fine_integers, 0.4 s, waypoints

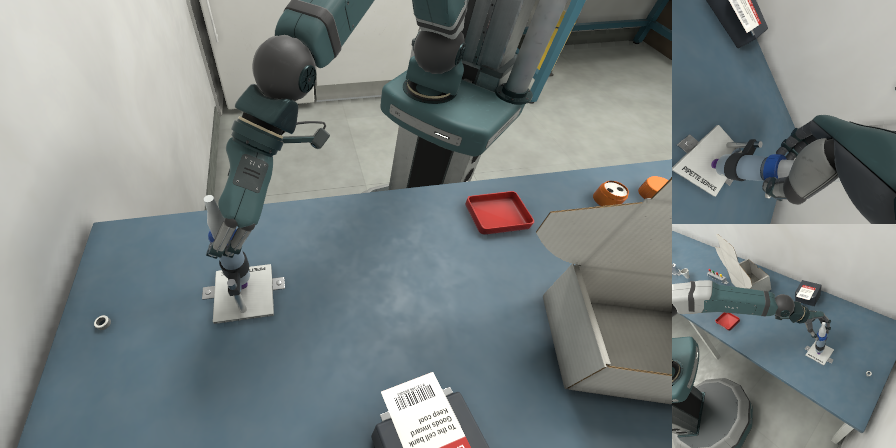R 734 66 161, 32 -39 -86, 76 65 -1, 33, tips 17 22 124, 21 69 125, 4 70 125. Base. Camera 865 390 576, -47 -41 -78, -66 75 0
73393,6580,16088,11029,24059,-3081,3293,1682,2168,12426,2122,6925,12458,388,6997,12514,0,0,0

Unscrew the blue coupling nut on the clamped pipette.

73422,6528,15799,8668,23114,-3504,2006,1617,2279,12421,2104,6913,12480,371,7087,12520,4,0,5
